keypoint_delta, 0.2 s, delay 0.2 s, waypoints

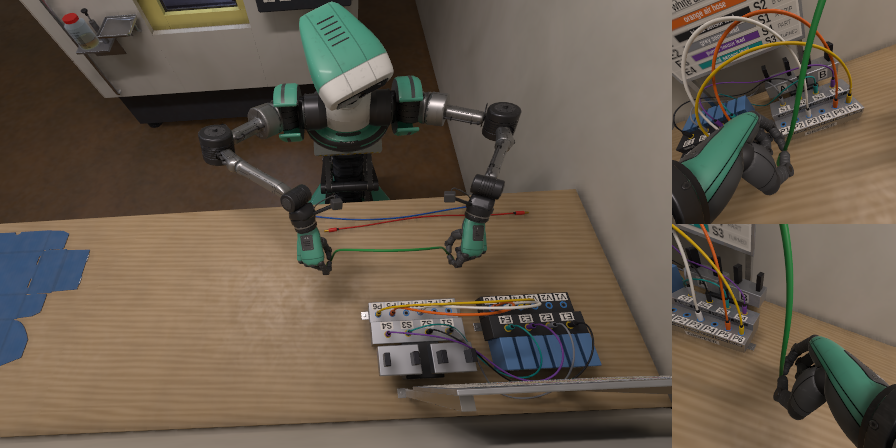R -58 860 306, 34 94 -2, -6 0 -100, 0, tips 19 37 107, 20 53 108, 7 45 62, -10 44 55, -22 42 50. L 277 859 320, -34 94 -5, -13 0 99, 0, tips 18 -38 107, 20 -53 109, 6 -45 63, -10 -43 56, -22 -42 51. Base. Camera 1003, -4 89 45, 100 5 0

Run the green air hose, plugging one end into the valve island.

R601487506507498495505498495t500512493i501489493m500500501r500499501l500500500 L540487504492496495494496495t501490494i501511493m500500500r500500500l501501501 B500500500
